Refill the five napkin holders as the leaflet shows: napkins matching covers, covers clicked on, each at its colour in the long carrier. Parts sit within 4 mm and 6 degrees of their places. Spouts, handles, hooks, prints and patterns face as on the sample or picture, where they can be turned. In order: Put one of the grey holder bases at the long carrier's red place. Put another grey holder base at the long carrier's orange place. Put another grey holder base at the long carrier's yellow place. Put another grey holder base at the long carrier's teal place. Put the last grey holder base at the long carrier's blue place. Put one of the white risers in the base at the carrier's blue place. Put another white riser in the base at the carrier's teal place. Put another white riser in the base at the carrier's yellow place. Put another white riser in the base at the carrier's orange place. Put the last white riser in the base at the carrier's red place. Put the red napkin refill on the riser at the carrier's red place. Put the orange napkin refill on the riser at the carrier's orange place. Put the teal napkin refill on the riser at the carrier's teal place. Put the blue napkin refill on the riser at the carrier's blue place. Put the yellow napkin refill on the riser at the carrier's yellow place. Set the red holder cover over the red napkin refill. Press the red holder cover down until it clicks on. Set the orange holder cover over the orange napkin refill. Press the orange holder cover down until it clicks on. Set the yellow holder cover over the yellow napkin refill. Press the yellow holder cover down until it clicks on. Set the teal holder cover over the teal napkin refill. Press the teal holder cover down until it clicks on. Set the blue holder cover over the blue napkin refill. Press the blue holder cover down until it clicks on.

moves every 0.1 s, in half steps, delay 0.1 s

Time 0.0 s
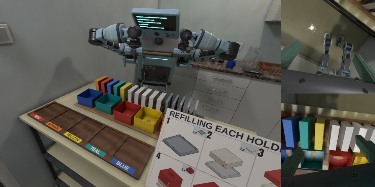C529 R492572470500600500599500485110e424531503 L573573478500600500401500514110e647537472

hold
R500494500e500516489 L500494500e498504495
R500478500e502534473 L500480500e492504488
R500462500498500499500e507534466 L500462500e488494487
R500450500e512520470 L500450500498500499500e489482491
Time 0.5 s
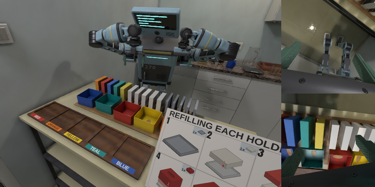C529 R492568471500600500599500486110e424535500 L573570478500600499401500514110e646538471

R499448502e517512474 L501448503e488478493
R499450502e519504480 L501450503e491474496
R500458500e513490488 L500458500e494476498
R501470498e507478499 L499468497e496478499
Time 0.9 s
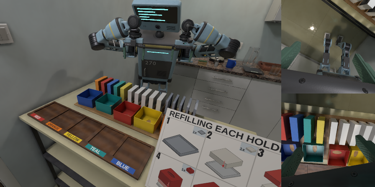C529 R492557471500600499599500486110e427538495 L573558478501600498401501514110e644533469

R499484497e502478505 L499482497502500501500e498488499
R499498497502500501500 Le501504498
L501504498
hold
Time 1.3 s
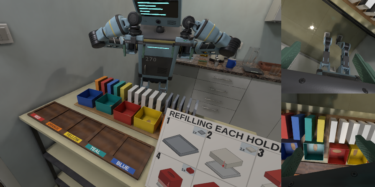C529 R492555470500600500599500485110e428534495 L573556478500600500401500514110e643531469

hold
hold
B502501499
B509504494
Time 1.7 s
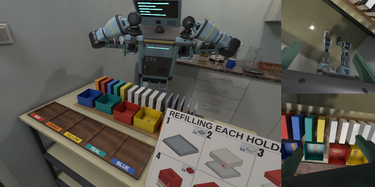C529 R492554470499600500599501485110e428534495 L573556478500600499401500514110e643531469

B519509486
B530514479
B539519472
B547522467
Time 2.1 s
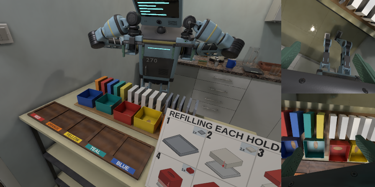C529 R490554463499600500598500481110e428534492 L572555467500600499402501519110e641531458

R501500498 B554524462
B558526459
B560527458
B561527458
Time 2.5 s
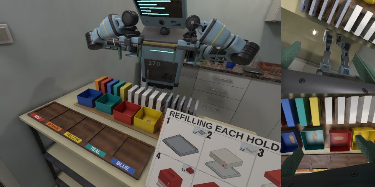C529 R486554445499600500595500470110e427534481 L567556439500600499405500530110e635531424

B559526459
B555525461
B548522465
B541519470
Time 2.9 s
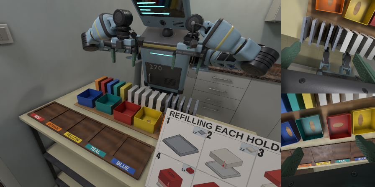C529 R478554426500600500591501458110e424534469 L558556411500600500409500541110e624531387

B532515477
B523511484
B512506492
hold
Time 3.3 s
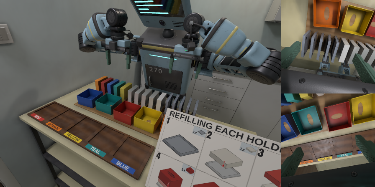C529 R474555417500600500588501453110e422534463 L552556396500600500412500547110e615531366

hold
hold
hold
hold
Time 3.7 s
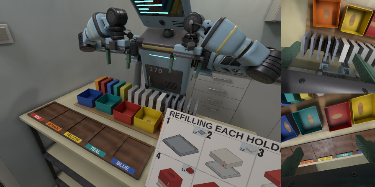C529 R474554418499600500588501453110e422534462 L553555397500600499412500547110e615531365

hold
hold
hold
hold
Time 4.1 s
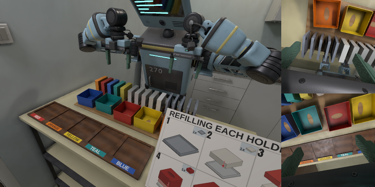C529 R474554417499600500588501453110e422534462 L553555397500600499412500547110e615531365

L500500500
L501498496500498500500
L502494490502492501500e514492502
L505488478505484504500e535484510
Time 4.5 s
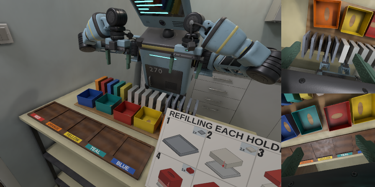C529 R474554417499600500588501453110e422534462 L553555396500600499411500546110e615531365

L508482464506474507500e549482513
L509478456508466507500e555476518
L509474452510464508500e554472522
L509472452510462508500e550478520
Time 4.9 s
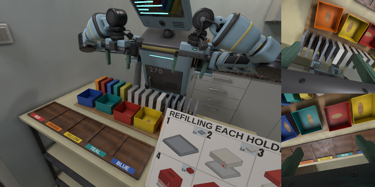C529 R474554417499600500588501453110e422535462 L554551388495600504404494526110e624527367

L509476450510462508500e538496513
L509474450510464508500e529502509
L510474448510464508500
L510474448510462508500
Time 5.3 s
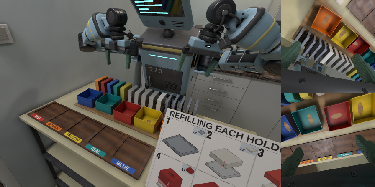C529 R474554417499600500588501453110e422534462 L556546378487599510401487498110e632524371

L508474449510462508500
L508474449508462507500
L509476450508462507500
L510480448510464508500
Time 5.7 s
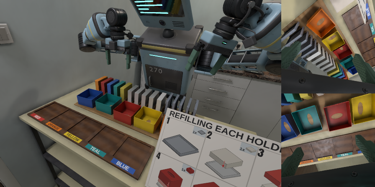C529 R474554417499600500588501453110e422534462 L558540366478597511407482469110e636525372

L510484448510464508500
L508488447510462508500
L508490447509462510500
L508492447509462510500
